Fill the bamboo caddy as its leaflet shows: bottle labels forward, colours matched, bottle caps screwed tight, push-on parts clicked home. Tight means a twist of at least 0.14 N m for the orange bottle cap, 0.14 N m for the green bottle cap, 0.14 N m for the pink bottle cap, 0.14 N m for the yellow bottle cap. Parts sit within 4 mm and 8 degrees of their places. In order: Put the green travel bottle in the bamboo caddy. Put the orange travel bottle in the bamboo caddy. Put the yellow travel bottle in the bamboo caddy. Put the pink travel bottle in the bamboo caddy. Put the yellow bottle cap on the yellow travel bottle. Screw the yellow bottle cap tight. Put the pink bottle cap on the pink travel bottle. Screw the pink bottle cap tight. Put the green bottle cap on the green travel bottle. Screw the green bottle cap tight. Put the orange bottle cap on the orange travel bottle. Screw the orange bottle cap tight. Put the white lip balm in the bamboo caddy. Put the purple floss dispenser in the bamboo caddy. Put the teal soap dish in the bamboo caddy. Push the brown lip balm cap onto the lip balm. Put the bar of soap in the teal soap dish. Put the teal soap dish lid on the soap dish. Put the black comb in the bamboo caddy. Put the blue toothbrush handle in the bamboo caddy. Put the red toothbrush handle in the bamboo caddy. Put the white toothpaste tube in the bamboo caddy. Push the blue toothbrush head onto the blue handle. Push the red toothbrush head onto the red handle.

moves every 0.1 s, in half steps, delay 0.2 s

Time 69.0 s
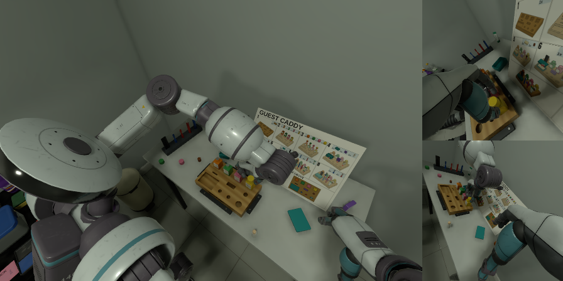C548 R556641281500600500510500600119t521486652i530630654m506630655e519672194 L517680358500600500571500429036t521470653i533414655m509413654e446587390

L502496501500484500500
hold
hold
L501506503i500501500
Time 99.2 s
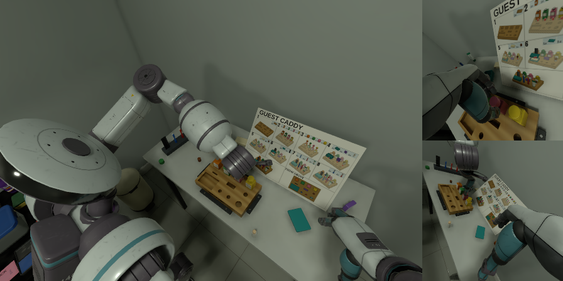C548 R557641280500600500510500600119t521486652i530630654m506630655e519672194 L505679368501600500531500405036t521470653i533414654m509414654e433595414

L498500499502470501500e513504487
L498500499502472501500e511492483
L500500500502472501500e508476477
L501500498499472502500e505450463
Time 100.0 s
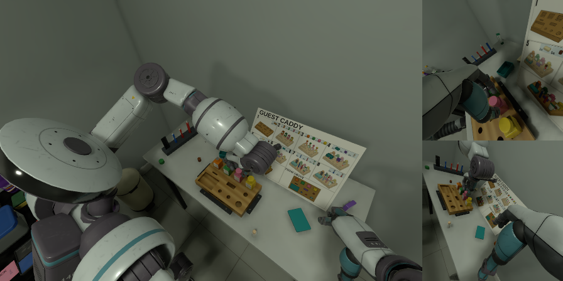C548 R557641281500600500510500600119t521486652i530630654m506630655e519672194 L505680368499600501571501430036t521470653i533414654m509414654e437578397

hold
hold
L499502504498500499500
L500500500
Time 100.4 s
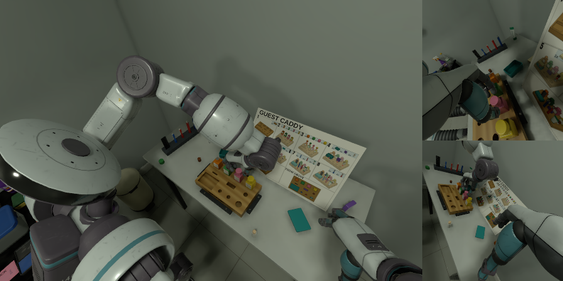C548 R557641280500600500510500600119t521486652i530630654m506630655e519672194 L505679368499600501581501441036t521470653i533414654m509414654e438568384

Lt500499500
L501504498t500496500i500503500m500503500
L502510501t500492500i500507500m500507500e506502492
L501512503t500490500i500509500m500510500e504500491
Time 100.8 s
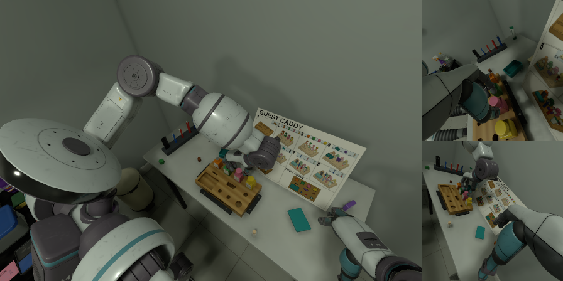C548 R556641280500600500510500600119t521486652i530630654m506630655e519672194 L505679368500600500581500441034t521469653i533414654m509414654e438569385

L500508500t501500500i500499500m500499500
Lt501496499i500501500m500501500
Lt501490497i500503499m500503498
L500502500500514500500t501485496i499508498m500507498e497506515
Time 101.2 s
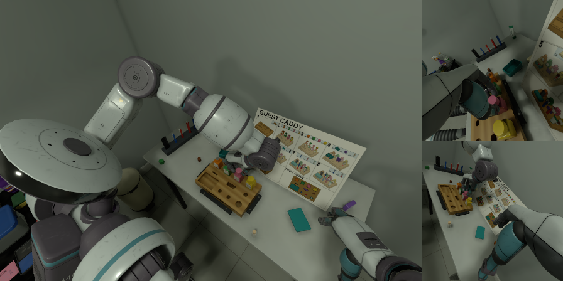C548 R556641281500600500510500600119t521486652i530630654m506630655e519672194 L505681368500600500581500441024t522464653i533419654m509419654e438569383

L500502500500534500500t500490498i499505499m500505499e492520541
L497502501500562500500t500493498e483542580
L497502501500584500500t500491498e477574614
L499502502500598500500t500489497i500506498m500505498e468602635
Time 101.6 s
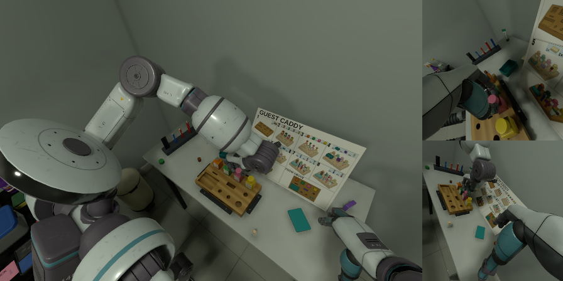C548 R557641280500600500510500600119t521486652i530630654m506630655e519672194 L505681368499600500565501424019t522461653i533421654m509421654e437573391

L501502503501602498500t500488497e460596622
L499504502501604498500i499506498e449566598
L498502499501604498500t500487496i499506498m499506498
L498502499501604498500
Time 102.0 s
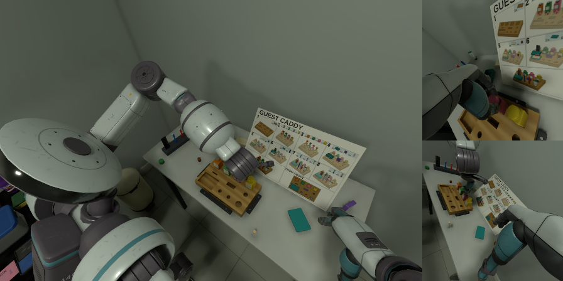C548 R557641281500600500510500600119t521486652i530630654m506630655e519672194 L505681368499600501500501400019t523461653i534421654m509421654e429590415

L498502499498602499500e419504568
L499504502498604499500e411508568
L499502502498604499500
L499502502498602499500e404530573
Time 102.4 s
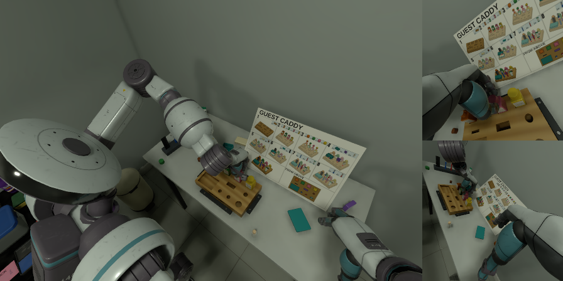C548 R556641281500600501510499600119t521486652i530630654m506630655e519672194 L505682368499600502434500425018t523460652i534421654m508422654e414591428

L501502503496600499500
L501502503496592499500e422532552
L501502503497582498500
L499502502497574498500
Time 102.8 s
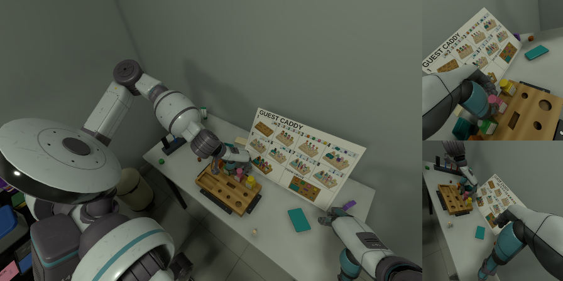C548 R556641281500600500510500600119t521486652i530630654m506630655e519672194 L505682368498600502401499485018t523460652i534422654m508422654e398597440

L501502503496570499500e468528522
L501502503497566501500
L503502502497562501500
L502502501497562501500
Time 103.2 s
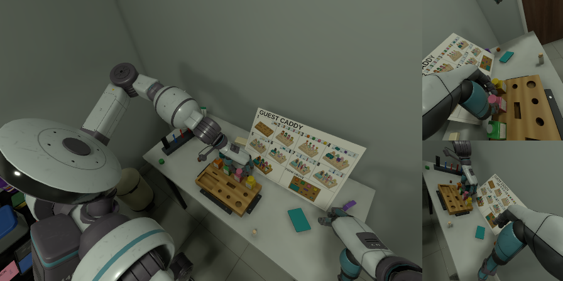C548 R556641281500600500510500600119t521486652i530630654m506630655e519672194 L505682368499600502406499534018t523460652i534421654m508422654e392602444

L502502501497564501500t499488497i499506499m501506498
L502502501497566501500e521578509
L502502501499570502500
L503502499499578502500
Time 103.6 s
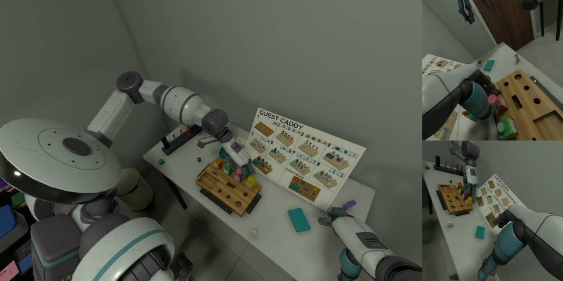C548 R556641281500600500510500600119t521486652i530630654m506630655e519672194 L505682368500600501430499572018t523460653i534422654m509422654e393616447

L503502499499588502500e567572479
L503502499499596502500
L501502498501600503500e589538456
L502502497501602503500
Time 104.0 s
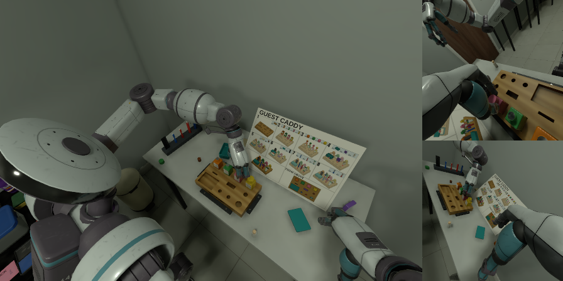C548 R556641281500600500510500600119t521486652i530630654m506630655e519672194 L505682368501600501483500599018t522461653i534422654m509421654e405630444

L502502497502604504500e596500439
L502502497502604504500e595480433
L502502497503602502500e588474433
L501500496503584502500e568474444
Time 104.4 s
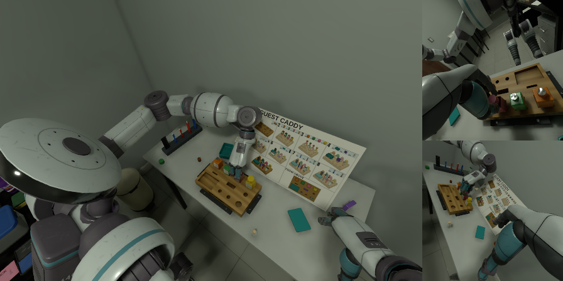C548 R556641281500600500510500600119t521486652i530630654m506630655e519672194 L505682368501600499553500585018t522461653i534422654m509422654e422632433

L499500497503562502500e545456458
L500500500503534502500
hold
Lt498492498i499504499m500504499
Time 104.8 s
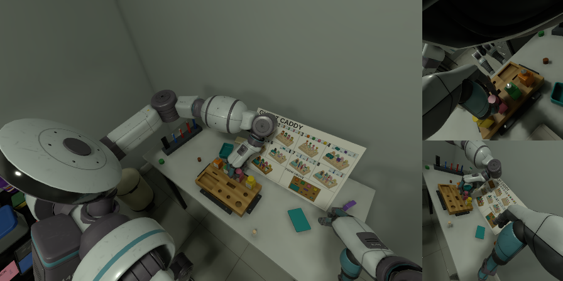C548 R557641281500600500510500600119t521486652i530630654m506630655e519672194 L505682368500600499584500554018t522461653i534422654m509422654e431628426

Lt498491498
Lt499493498i499503499m500503499
Lt500497500i500501500m500501500
L500498500t501500500i501500500m500500499
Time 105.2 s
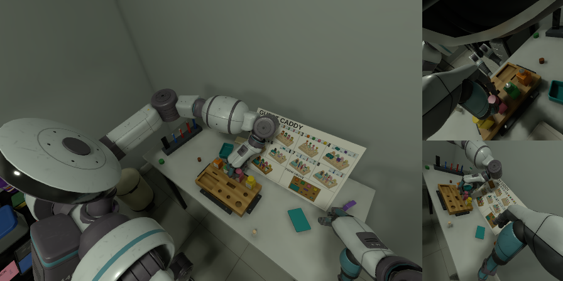C548 R556641281500600500510500600119t521486652i530630654m506630655e519672194 L505682368500600500585500553019t522461653i533422654m509421654e432626424

Lt501500500i500499500m500499500
Lt500500499i500499500
Lt500501500i500499500m500499500
L498498499500498500500t500503500i500497500m500497500
L498494499500480500500t499507500i500494500m500493500e488496511
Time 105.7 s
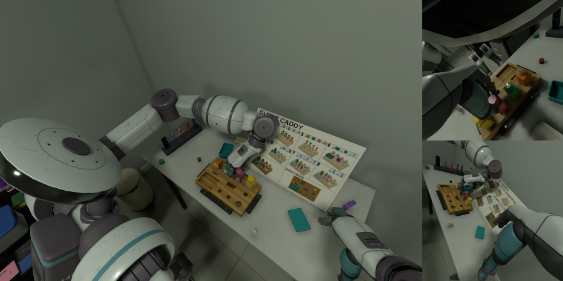C548 R556641281500600500510500600119t521486652i530630654m506630655e519672194 L505682368500600500585500553023t523463653i534420655m509420654e432626424

L500490500500458500500m500495500
L499492502500430500500e452492540
L499496502498410499500e430492554
L499498502498398499500
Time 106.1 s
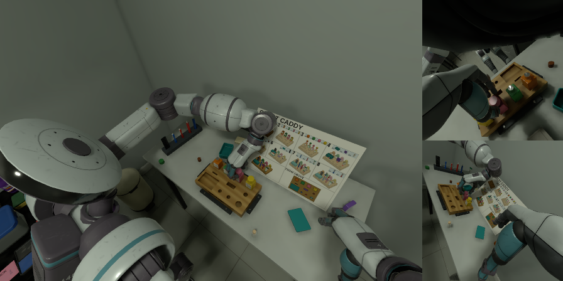C548 R557641281500600500510500600119t521486652i530630654m506630655e519672194 L505680368500600501568499573035t522469653i534414655m509414654e427625428

L499500502498396499500e410488560
L499498502497396498500e403470556
L497498501497398498500
L498498499498402496500e412444535
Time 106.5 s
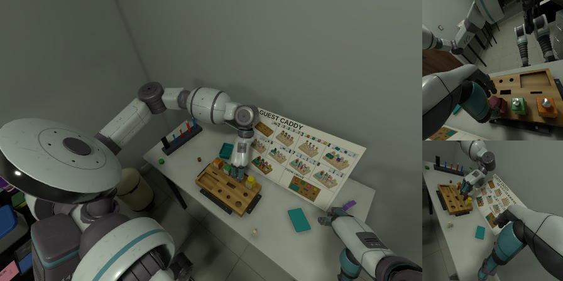C548 R556641281500600500510500600119t521486652i530630654m506630655e519672194 L505681368499600502511498599035t522470653i534414655m509414654e415623437

L498500499498404496500
L498498499498414496500e437406504
L497500498498424496500
L499498497498430496500e474374463
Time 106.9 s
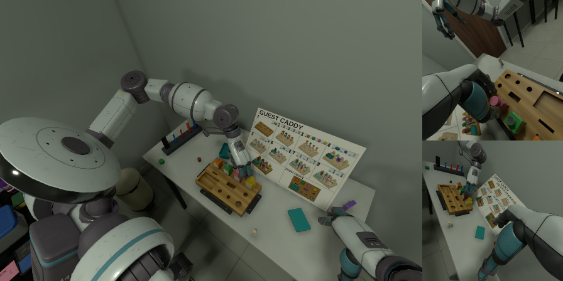C548 R556641281500600500510500600119t521486652i530630654m506630655e519672194 L505681368498600502440498580035t522470653i534414655m509414654e396606443

L499498497498438496500
L499500497499446497500
L498500499501452498500e507394435
L497500501501454498500e506426451
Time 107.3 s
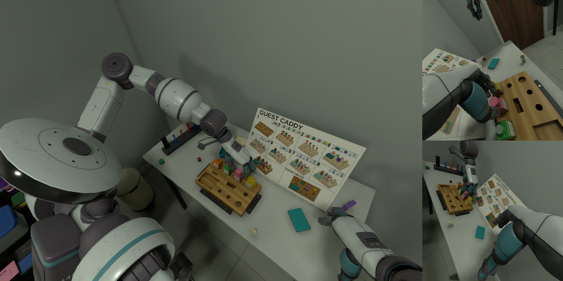C548 R556641281500600500510500600119t521486652i530630654m506630655e519672194 L505681368499600500411499546035t522470653i534414655m509414654e393581434

L497500501500450500500e506476480
L498502499500446500500e506518509
L502500501501442498500e511550527
L502500501503440499500e519566532
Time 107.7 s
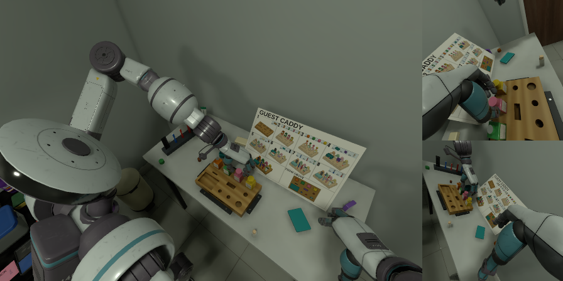C548 R556641280500600500510500600119t521486652i530630654m506630655e519672194 L505680368499600500401499512035t522470653i534414655m509414654e394574429

L501500498503428499500e538548511
L501500498503414499500
L502500497503406499500e576480447
L502500497503404499500
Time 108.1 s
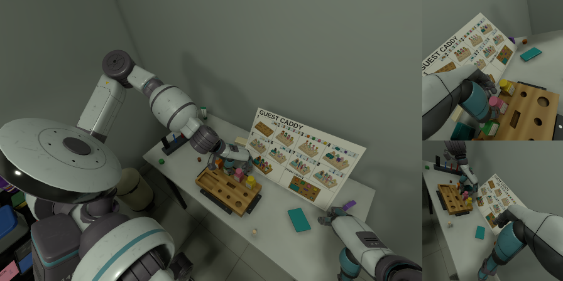C548 R556641281500600500510500600119t521486652i530630654m506630655e519672194 L505680368499600499407499462035t522470653i534414655m509414654e401583432

L501500498503402502500e590536462
L500500500503402502500e591564472
L499504502502400504500
L500500500503400502500
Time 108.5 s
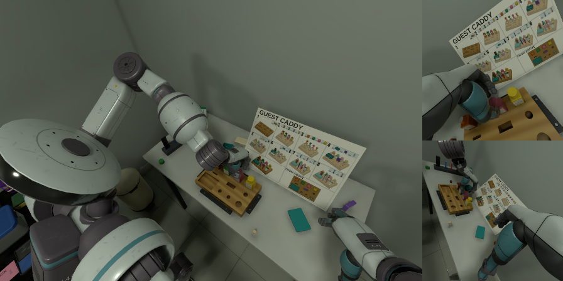C548 R556641280500600500510500600119t521486652i530630654m506630655e519672194 L505680368500600499452500412035t522470653i534414655m509414654e417588424

L501498496503400502500
L499498497502402504500e563552467
L500500500501416503500
L501504503501442503500
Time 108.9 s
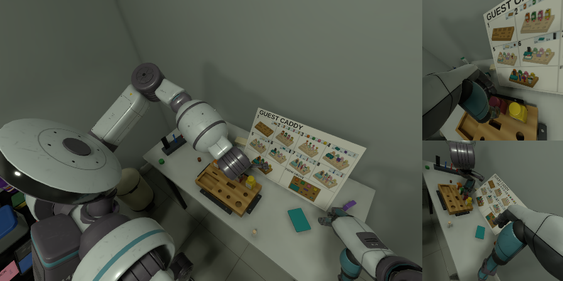C548 R556641280500600500510500600119t521486652i530630654m506630655e519672194 L505679368501600500520500402035t522470653i534414655m509414654e431595415

L500502500501460503500
L498500499501468503500
L499498497501470503500e512490482
L499500497499472502500e506436458
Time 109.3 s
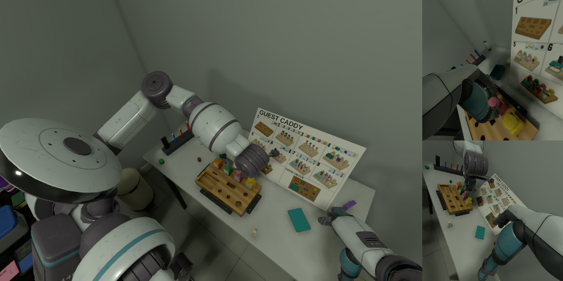C548 R556641281500600500510500600119t521486652i530630654m506630655e519672194 L505680368501600501553500415035t522470653i534414655m509414654e436600413

L499500497499470502500e503378420
L499498497500466500500e503354384
L501496498500460500500e506366365
L502496501500464500500e505410391
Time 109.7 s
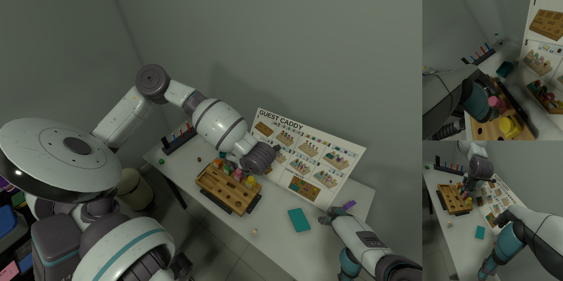C548 R556641281500600500510500600119t521486652i530630654m506630655e519672194 L505680368500600501570501429035t522470653i534414655m509414654e437580398

L502496504
hold
hold
L500500500500500500500
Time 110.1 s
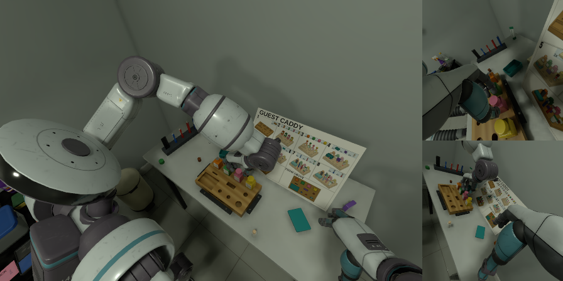C548 R557641280500600500510500600119t521486652i530630654m506630655e519672194 L505680368500600501581501441035t522470653i534414655m509414654e438569384

L498502499t500496500i500504500m500503500
L499508502t500493500i500507500m500507500e499498497
L498512503t500490500i500510500m500509500e501498496
L499510502t500496500i500505500m500505500
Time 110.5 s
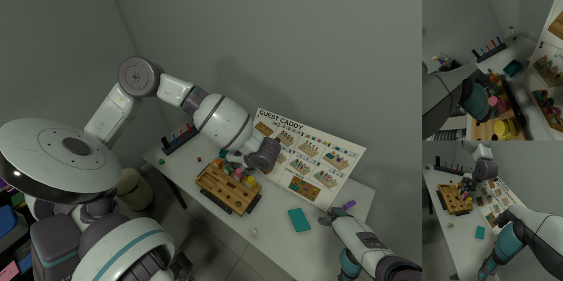C548 R556641281500600500510500600119t521486652i530630654m506630655e519672194 L505680368500600501581501441031t522468653i534416655m509416654e438569385

Lt500501500m499500500
L500502500t500494498i499502499m499503499
L499502502498510499500t501485496i499506498m500506498e496504514
L499502502500530500500i499506498m500506497e491518539
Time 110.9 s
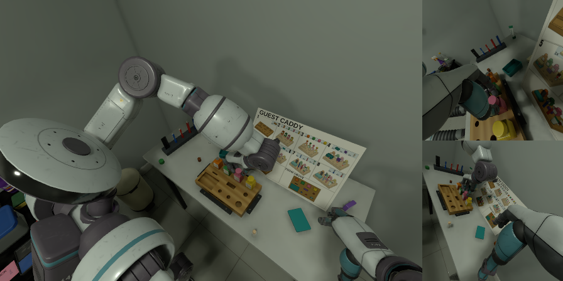C548 R556641281500600500510500600119t521486652i530630654m506630655e519672194 L505681369500600501581501441021t522464653i534423655m509421654e438569384

L500502500500556500500i499507498m500506498e485540574
L500502500500580500500t501486496m500507497e477568607
L499502502500596500500t501484495i498508497m500508497e468594628
L499502502500602500500t501482495i498509498m499509497e460600625
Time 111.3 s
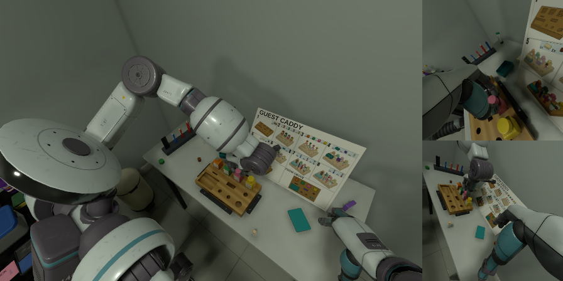C548 R557641280500600500510500600119t521486652i530630654m506630655e519672194 L505682368499600500555501416018t522461653i534423654m509422654e436577397

L499502502501602498500t501481494i498510497e452578605
L498502499499602497500
L498502499499604497500
L497502501501604498500e417498567
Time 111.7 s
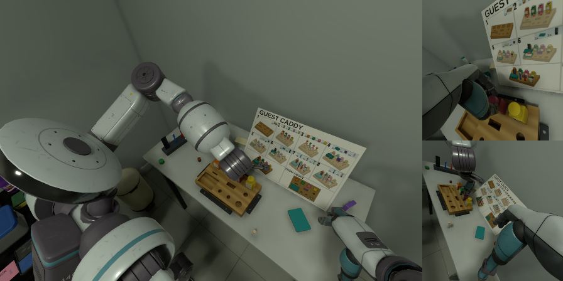C548 R557641281500600500510500600119t521486652i530630654m506630655e519672194 L505682369499600501495501400017t522461653i533424654m508423654e429590415

L497502501498604499500
L497502501498604499500e404518573
L498502503498602499500e404524568
L498502503498600499500
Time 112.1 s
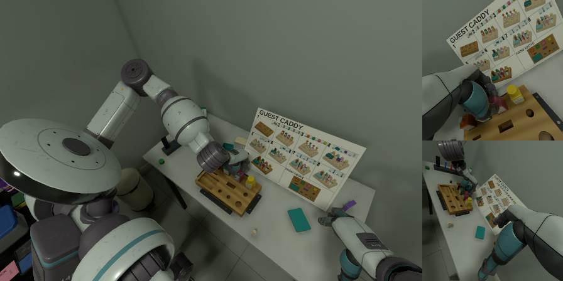C548 R556641281500600501510499600119t521486652i530630654m506630655e519672194 L505682368499600501423500436017t522461653i533424654m508423654e410593431

L498502503498594499500e422534552
L499502504496584499500
L499502504496576499500
L501502503496570499500e466526523
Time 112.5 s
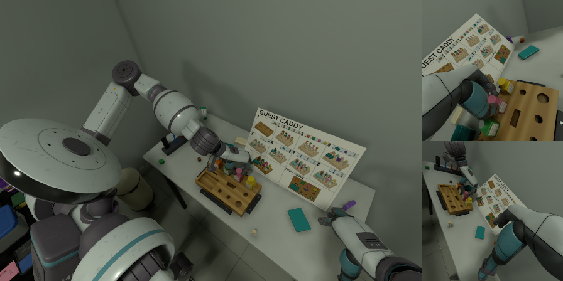C548 R556641281500600500510500600119t521486652i530630654m506630655e519672194 L505682368499600502400499496017t522461653i533424654m508423654e395598441

L501502503498566499500
L501500503498564499500
L501502503497562501500
L501502503499564502500
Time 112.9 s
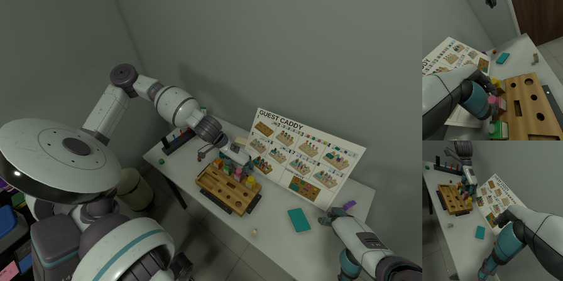C548 R556641281500600500510500600119t521486652i530630654m506630655e519672194 L505683368500600502409500543017t522461653i533424654m508423654e391604445

L501502503499566502500t500482494
L502502501499568502500e533574500
L502500501499576502500
L502500501501586503500
